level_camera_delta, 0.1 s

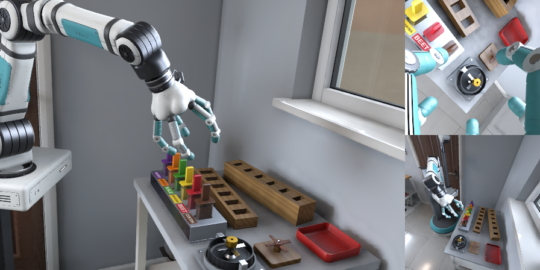R 1 273 842, 50 84 22, 40 0 -92, 98, tips 0 -57 147, 54 -18 147, 34 46 147, -33 46 147, -54 -18 147. Base. Camera 559, 2 30 95, 100 -8 0

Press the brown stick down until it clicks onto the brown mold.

done
